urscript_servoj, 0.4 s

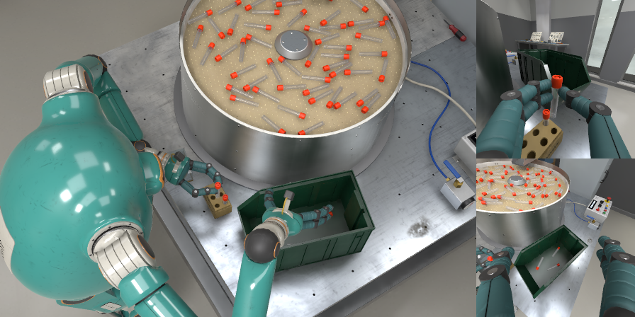R joints 36 69 12 134 -99 74 -84, 459 -227 1106, 65 50 -57, 68 -71 15, 126, tips 0 -75 146, 12 74 147, -12 74 147. L joints 27 49 -70 132 122 37 -4, 338 1 859, 70 -70 -10, -71 -71 0, 8, tips 0 12 145, 12 -13 147, -12 -12 146. Torso joints 455. Base. Camera 13 -798 2522, 22 45 -87, 93 -37 4
servoj([0.6238, 1.2095, 0.2143, 2.3325, -1.7325, 1.2889, -1.4594]) # right
rq_move(0) # right
set_thumb([0.000, -0.075, 0.146]) # right
set_index([0.012, 0.074, 0.147]) # right
set_middle([-0.012, 0.074, 0.147]) # right
servoj([0.4668, 0.8564, -1.2175, 2.2984, 2.1308, 0.6508, -0.0667]) # left
rq_move(239) # left
set_thumb([0.000, 0.012, 0.145]) # left
set_index([0.012, -0.013, 0.147]) # left
set_middle([-0.012, -0.012, 0.146]) # left
set_torso([0.455])
set_base([0.000, 0.000, 0.0000])

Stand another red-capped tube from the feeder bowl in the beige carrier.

servoj([0.3735, 0.7643, -1.1978, 2.1732, 1.9756, 0.6388, 0.0619]) # left
rq_move(255) # left
set_thumb([0.000, 0.002, 0.141]) # left
set_index([0.012, -0.004, 0.143]) # left
set_middle([-0.012, -0.004, 0.144]) # left
